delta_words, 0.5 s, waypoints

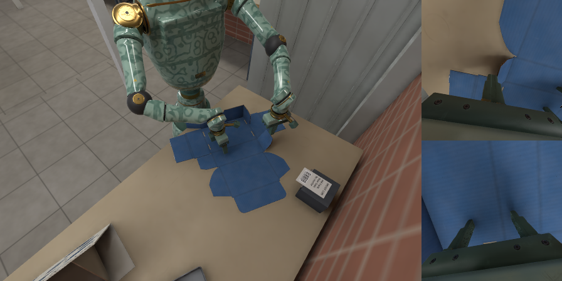R 36 820 565, 15 99 6, 38 0 -93, 80. L 269 761 593, 2 100 0, -93 2 -36, 0. Base. Camera 836, -2 81 58, 100 2 0

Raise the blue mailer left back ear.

R right 1 down 5 away 1 tipaway 0 open 1 L left 64 down 25 near 25 tipleft 1 open 1 B500500500
